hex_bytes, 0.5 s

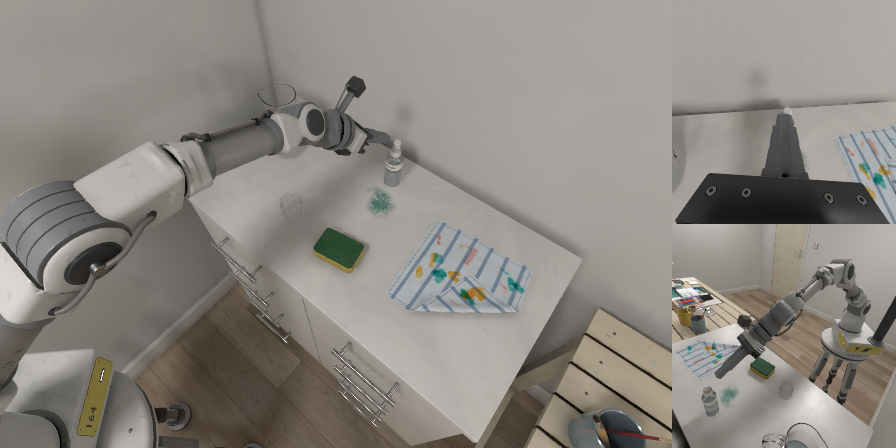R 81 553 567, 61 61 50, 63 0 -78, 0. Camera 724, -3 84 54, 100 3 0

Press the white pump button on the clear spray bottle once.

82280682D800800800FFF
